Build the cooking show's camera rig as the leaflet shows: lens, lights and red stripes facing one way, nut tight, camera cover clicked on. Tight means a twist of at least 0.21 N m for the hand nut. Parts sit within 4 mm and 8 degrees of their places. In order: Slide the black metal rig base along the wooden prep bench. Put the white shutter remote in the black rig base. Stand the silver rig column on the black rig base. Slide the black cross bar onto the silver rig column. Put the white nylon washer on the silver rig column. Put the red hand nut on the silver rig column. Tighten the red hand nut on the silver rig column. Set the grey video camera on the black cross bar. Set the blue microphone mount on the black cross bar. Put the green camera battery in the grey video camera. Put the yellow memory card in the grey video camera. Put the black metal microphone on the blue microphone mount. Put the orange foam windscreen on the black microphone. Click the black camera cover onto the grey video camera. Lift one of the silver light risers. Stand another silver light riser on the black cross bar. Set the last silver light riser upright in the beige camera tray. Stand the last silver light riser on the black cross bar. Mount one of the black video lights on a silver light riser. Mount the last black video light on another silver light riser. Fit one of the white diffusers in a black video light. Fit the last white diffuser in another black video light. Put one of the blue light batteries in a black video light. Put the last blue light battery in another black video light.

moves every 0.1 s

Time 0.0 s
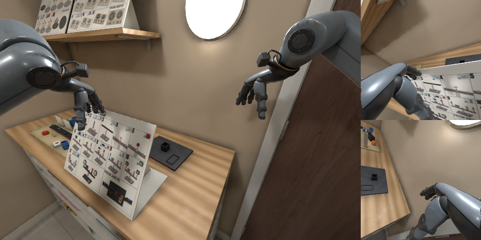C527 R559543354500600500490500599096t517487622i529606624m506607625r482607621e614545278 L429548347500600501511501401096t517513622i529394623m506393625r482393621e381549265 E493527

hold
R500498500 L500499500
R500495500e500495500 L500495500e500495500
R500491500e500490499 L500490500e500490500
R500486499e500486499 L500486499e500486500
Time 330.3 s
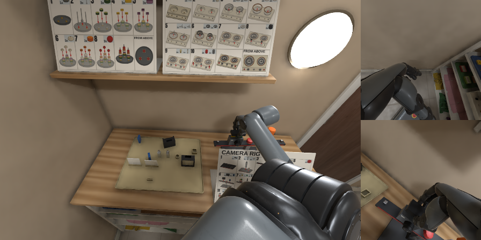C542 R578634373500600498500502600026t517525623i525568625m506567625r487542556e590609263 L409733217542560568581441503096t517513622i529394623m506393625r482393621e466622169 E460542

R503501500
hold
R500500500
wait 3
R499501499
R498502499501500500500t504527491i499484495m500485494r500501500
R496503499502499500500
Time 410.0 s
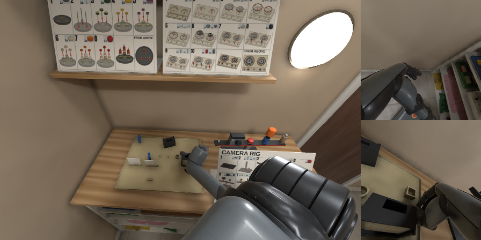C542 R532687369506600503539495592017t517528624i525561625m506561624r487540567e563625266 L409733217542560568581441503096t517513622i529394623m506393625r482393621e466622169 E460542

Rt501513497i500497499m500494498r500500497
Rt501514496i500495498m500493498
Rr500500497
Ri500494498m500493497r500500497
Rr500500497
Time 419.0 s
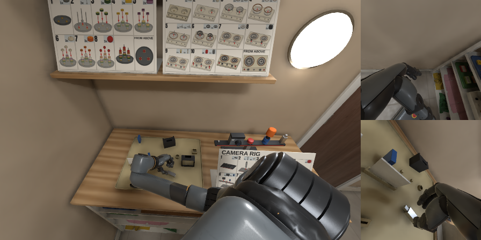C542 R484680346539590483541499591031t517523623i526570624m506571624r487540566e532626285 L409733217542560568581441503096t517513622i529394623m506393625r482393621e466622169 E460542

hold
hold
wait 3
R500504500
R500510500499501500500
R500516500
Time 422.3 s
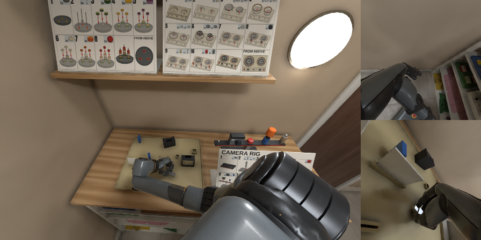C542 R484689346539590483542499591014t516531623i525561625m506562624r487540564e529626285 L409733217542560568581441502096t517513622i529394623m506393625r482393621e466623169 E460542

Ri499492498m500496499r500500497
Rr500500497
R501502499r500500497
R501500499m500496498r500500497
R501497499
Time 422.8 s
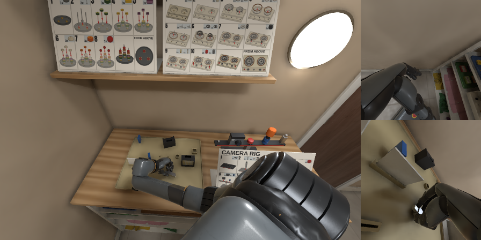C542 R484689346539590482542499591014t516531623i525561625m506562624r487541560e529626285 L409733217542560568581441503096t517513622i529394623m506393625r482393621e466622169 E460542

R501493499r500501497
R501490500t502507498i500494498m500498499
R500491500
R500494500r500501499
R500497501
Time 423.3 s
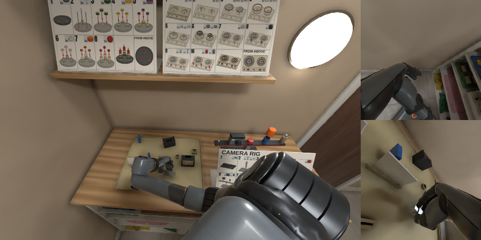C542 R484685346539590482542500591014t517530623i525560625m506562624r487542557e530626285 L409733217542560568581441503096t517513622i529394623m506393625r482393621e466622169 E460542

hold
hold
hold
hold
Re496500494
Re493501488
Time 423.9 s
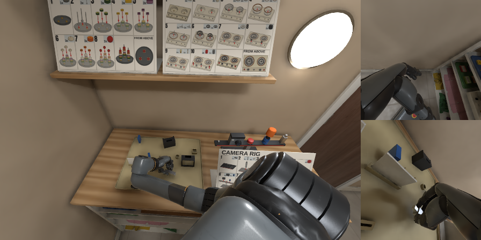C542 R484685346539590482542500591014t517530623i525560625m506562624r486542557e529626284 L409733217542560568581441503096t517513622i529394623m506393625r482393621e466622169 E460542

R500495499
R500487499
R500479500501500502500
R501473502502499504500
R500476503504498508500e516502497
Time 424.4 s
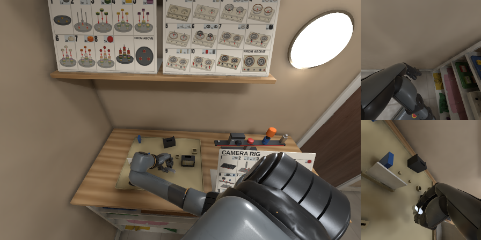C542 R484678346537591483542500591014t517530623i525560625m506562624r486542557e531627281 L409733217542560568581441503096t517513622i529394623m506393625r482393621e466623169 E460542

R499486503506498513500
R498493504507498516500e518504484
R497496505507497517500e517503482
R496496505507497517500
R494497505506497517500
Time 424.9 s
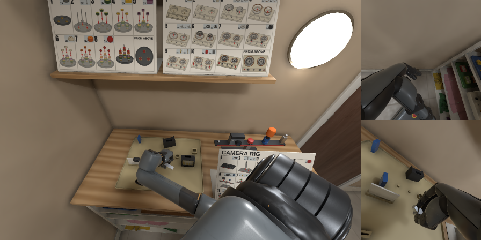C542 R482672349512599496537500593014t517530623i525560625m506562624r486542557e541628274 L409733217542560568581441503096t517513622i529394623m506393625r482393621e466623169 E460542

R493497506506497517500
R492497507507498517500
R490497508506498518500t501509498
R489497508506497518500t501508498
R491499506506497517500
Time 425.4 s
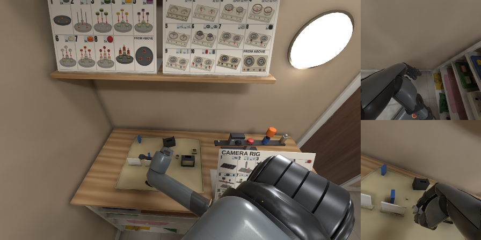C542 R476671353479598507532500595014t516531623i525560625m506562624r486542557e548628268 L409733217542560568581441503096t517513622i529394623m506393625r482393621e466623169 E460542

R495500503506497517500t502509498
R499502498505497518500t502510498i499493498m500497499r500501500
R503505493505497518500t502511497e523495482
R506509491505498518500e522494480
R508511490505498518500
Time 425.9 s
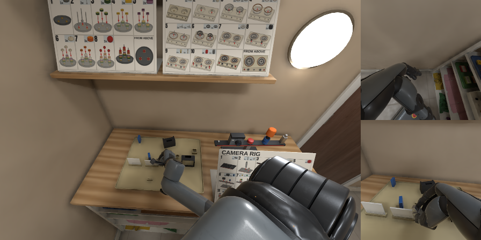C542 R473672352446583515526500596014t516531623i525561625m506562624r486543557e559626260 L409733217542560568581441503096t517513622i529394623m506393625r482393621e466622169 E460542

R509512489505497518500
R510512488504497518500
R512512486504497518500
R513512485504497518500
R513511485503497516500
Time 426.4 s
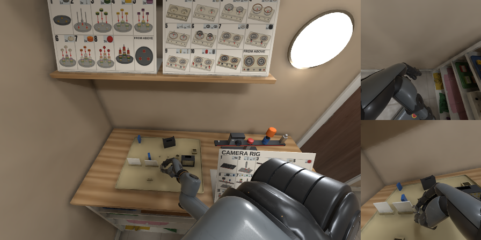C542 R478678345421559517521500598014t516531623i525561625m506562624r486543557e557623243 L409733217542560568581441503096t517513622i529394623m506393625r482393621e466622169 E460542

R511509486503498513500
R509506490502499509500
R506504494501499506500e499498496
R503502497t502508498e503499500
R502501499500500502500t502507498i500494498m500498499e502500501
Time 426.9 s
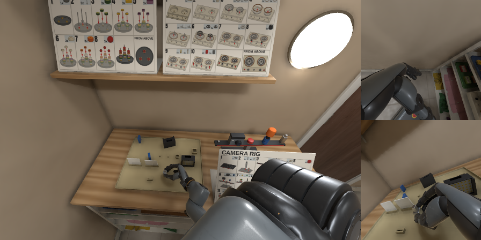C542 R482681340412545516518500598014t517531623i525561625m506562624r486543557e553621237 L409733217542560568581441503096t517513622i529394623m506393625r482393621e466623169 E460542

Re502500501
hold
hold
hold
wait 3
R500501500
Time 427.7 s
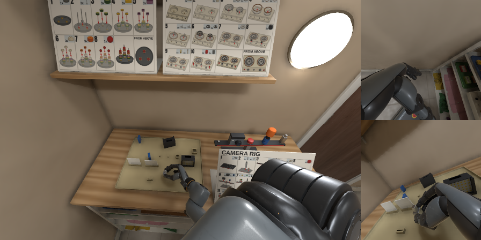C542 R482681340412544516518501598014t517531623i525560625m506562624r486543557e553621237 L409733217542560568581441503096t517513622i529394623m506393625r482393621e466623169 E460542

R500503500
R500504500e501501502
R500505500e502501503
R500504500e501501502
R500504500e500501502
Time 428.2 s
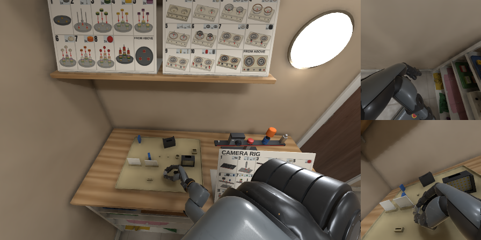C542 R483683340412544516518501598014t517531623i525560625m506562624r486543557e553622238 L409733217542560568581441503096t517513622i529394623m506393625r482393621e466623169 E460542

R500503500e500501502
R500503500e501500501
R500503499e501500501
R500500500t500509498
Ri500493498
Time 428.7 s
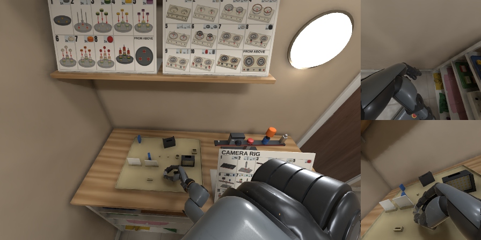C542 R482684340412544516518500598014t517531623i525561625m506562624r486543557e554622239 L409733217542560568581441503096t517513622i529394623m506393625r482393621e466623169 E460542

hold
hold
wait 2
Rt501507498i500494498
Rt500503500i500498500m500499500
Rt500499500i500501500m500501500
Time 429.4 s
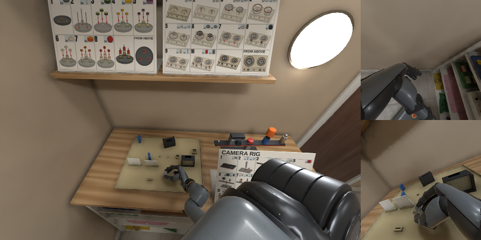C542 R482684340412544516518501598015t517530624i525561626m506562624r486543557e554622239 L409733217542560568581441503096t517513622i529394623m506393625r482393621e466623169 E460542

Rt500499500i500501500
Rt500498500i500502500m500502500
Rt500498500i500502500m500503500
Rt500496500i500505500m500505500
Rt500491500i501511499m500509500r500498504
Rt500493500i501509499r500499505
